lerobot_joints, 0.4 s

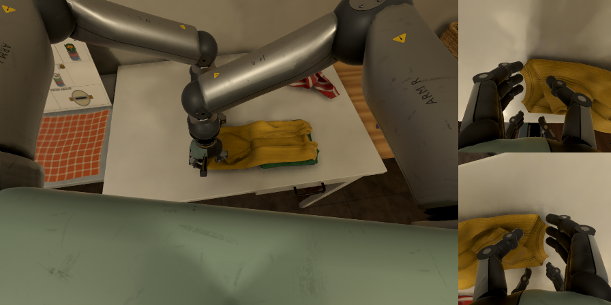R joints 95 -8 -118 99 -59 -2 99, 380 103 872, 3 5 -100, -13 99 4, 38, tips 0 -29 145, 23 27 147, 0 27 147, -23 27 147. L joints 96 20 -122 92 -62 7 -100, 513 121 868, -6 2 -100, 13 -99 -3, 39, tips 0 29 145, 23 -27 146, 0 -28 147, -23 -27 146. Torso joints 791. Base. Head 6 64. Camera 117 8 1496, 43 4 -90, 10 -100 0
{"right_j1.pos": 94.6, "right_j2.pos": -8.5, "right_j3.pos": -117.7, "right_j4.pos": 99.1, "right_j5.pos": -59.1, "right_j6.pos": -2.3, "right_j7.pos": 99.3, "right_grip.pos": 30, "right_thumb_x.pos": 0.0, "right_thumb_y.pos": -28.7, "right_thumb_z.pos": 144.7, "right_index_x.pos": 23.0, "right_index_y.pos": 27.3, "right_index_z.pos": 146.9, "right_middle_x.pos": 0.0, "right_middle_y.pos": 27.1, "right_middle_z.pos": 146.8, "right_ring_x.pos": -23.0, "right_ring_y.pos": 27.1, "right_ring_z.pos": 146.7, "left_j1.pos": 95.5, "left_j2.pos": 19.6, "left_j3.pos": -122.4, "left_j4.pos": 92.2, "left_j5.pos": -61.6, "left_j6.pos": 7.0, "left_j7.pos": -100.4, "left_grip.pos": 31, "left_thumb_x.pos": 0.0, "left_thumb_y.pos": 28.7, "left_thumb_z.pos": 145.0, "left_index_x.pos": 23.0, "left_index_y.pos": -27.3, "left_index_z.pos": 146.2, "left_middle_x.pos": 0.0, "left_middle_y.pos": -27.6, "left_middle_z.pos": 146.6, "left_ring_x.pos": -23.0, "left_ring_y.pos": -26.9, "left_ring_z.pos": 146.3, "t1.pos": 790.8, "forward.pos": 0.0, "left.pos": 0.0, "turn_left.pos": 0.0, "pan.pos": 5.6, "tilt.pos": 64.3}

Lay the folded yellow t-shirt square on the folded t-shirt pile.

{"right_j1.pos": 92.9, "right_j2.pos": -9.0, "right_j3.pos": -119.5, "right_j4.pos": 96.6, "right_j5.pos": -59.0, "right_j6.pos": -2.0, "right_j7.pos": 97.5, "right_grip.pos": 30, "right_thumb_x.pos": 0.0, "right_thumb_y.pos": -29.2, "right_thumb_z.pos": 144.8, "right_index_x.pos": 23.0, "right_index_y.pos": 27.7, "right_index_z.pos": 147.0, "right_middle_x.pos": 0.0, "right_middle_y.pos": 27.0, "right_middle_z.pos": 146.9, "right_ring_x.pos": -23.0, "right_ring_y.pos": 26.9, "right_ring_z.pos": 146.7, "left_j1.pos": 93.5, "left_j2.pos": 20.2, "left_j3.pos": -122.6, "left_j4.pos": 92.0, "left_j5.pos": -59.1, "left_j6.pos": 4.8, "left_j7.pos": -100.6, "left_grip.pos": 31, "left_thumb_x.pos": 0.0, "left_thumb_y.pos": 29.3, "left_thumb_z.pos": 144.4, "left_index_x.pos": 23.0, "left_index_y.pos": -27.4, "left_index_z.pos": 146.2, "left_middle_x.pos": 0.0, "left_middle_y.pos": -27.4, "left_middle_z.pos": 146.4, "left_ring_x.pos": -23.0, "left_ring_y.pos": -27.0, "left_ring_z.pos": 146.4, "t1.pos": 790.8, "forward.pos": 0.0, "left.pos": 0.1, "turn_left.pos": 0.0, "pan.pos": 5.6, "tilt.pos": 64.2}
